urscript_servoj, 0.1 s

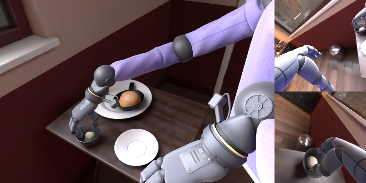R joints 38 42 -37 75 50 -50 1, 581 -358 840, 0 0 -100, 97 25 0, 35, tips 17 15 106, 26 65 107, 7 65 107. L joints 57 4 -67 114 18 -115 74, 413 -26 1010, 0 0 -100, -100 0 0, 83, tips 17 11 104, 26 -92 107, 7 -92 107. Torso joints 386. Camera 515 132 1364, -18 -76 -62, -97 24 -2
servoj([0.6680, 0.7280, -0.6380, 1.3101, 0.8791, -0.8810, 0.0112]) # right
rq_move(147) # right
set_thumb([0.017, 0.015, 0.106]) # right
set_index([0.026, 0.065, 0.107]) # right
set_middle([0.007, 0.065, 0.107]) # right
servoj([1.0031, 0.0755, -1.1746, 1.9911, 0.3214, -2.0143, 1.2994]) # left
rq_move(0) # left
set_thumb([0.017, 0.011, 0.104]) # left
set_index([0.026, -0.092, 0.107]) # left
set_middle([0.007, -0.092, 0.107]) # left
set_torso([0.386])

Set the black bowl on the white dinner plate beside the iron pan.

servoj([0.6790, 0.7521, -0.6282, 1.3616, 0.8847, -0.9278, 0.0349]) # right
